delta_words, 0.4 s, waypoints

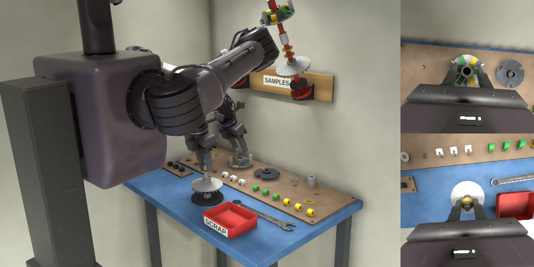R -8 504 1192, 14 99 10, 61 0 -79, 28. L 127 541 1451, 33 91 26, 62 0 -79, 46. Base. Camera 1472, -2 31 95, 100 5 0

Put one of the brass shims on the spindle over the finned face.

R left 1 down 32 tipaway 0 close 28 L right 0 B500500500
